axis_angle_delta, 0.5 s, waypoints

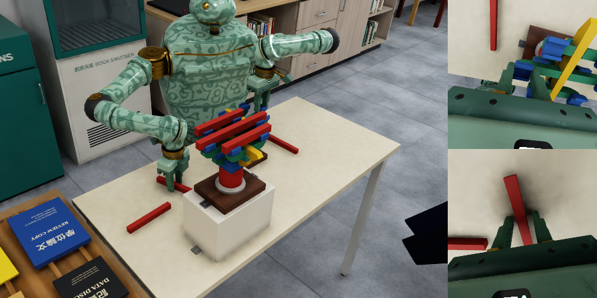R 561 -301 815, -1 0 -100, -61 79 0, 34. L 468 44 986, -1 0 -100, 33 -95 -1, 29. Base. Camera 1509 -569 1642, -74 34 -57, 40 92 3

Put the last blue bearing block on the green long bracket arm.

right position: 0.0 0.0 0.0; rotation: -0.67 0.24 -0.71 0.7; gripper: 0.0
left position: 0.0 0.0 0.0; rotation: 0.05 -0.03 1.00 0.5; gripper: 4.0
base: 0.0 0.0 0.0
